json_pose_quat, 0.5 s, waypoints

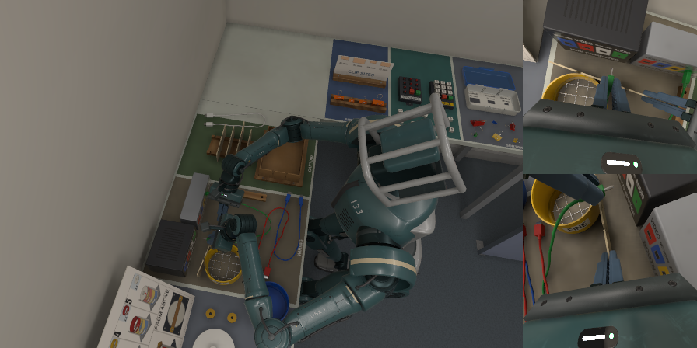R 519 34 53, 12 57 -81, 99 -16 4, 2. L 529 127 90, 52 -2 -86, -3 -100 0, 10. Base. Camera 354 508 1221, 4 -50 -87, -99 -15 4
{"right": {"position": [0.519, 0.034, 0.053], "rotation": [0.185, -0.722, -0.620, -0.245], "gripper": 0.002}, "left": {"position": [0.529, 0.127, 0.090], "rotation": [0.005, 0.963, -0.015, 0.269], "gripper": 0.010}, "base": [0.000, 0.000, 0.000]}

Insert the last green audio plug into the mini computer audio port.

{"right": {"position": [0.509, 0.032, 0.053], "rotation": [0.193, -0.735, -0.605, -0.235], "gripper": 0.000}, "left": {"gripper": 0.000}}
